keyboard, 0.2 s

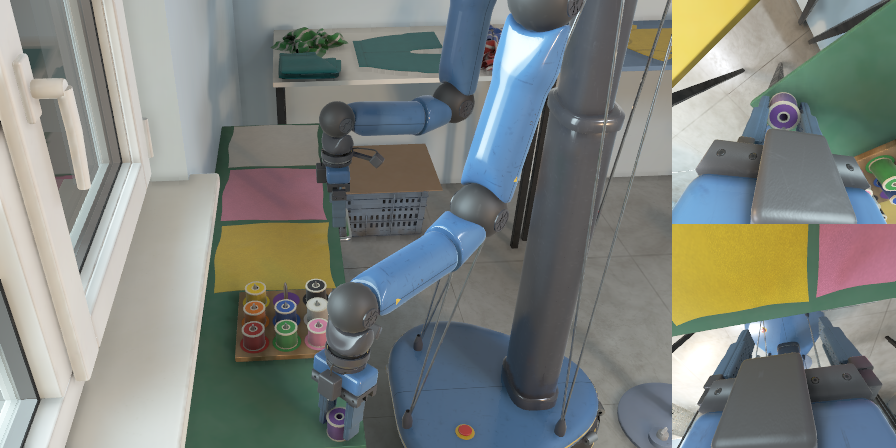R 0 866 1368, 0 100 0, -7 0 100, 94. L 2 908 788, -9 99 -11, -75 0 66, 41. Base. Camera 1682, 0 55 83, 100 0 0

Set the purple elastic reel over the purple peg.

L> r5 x2
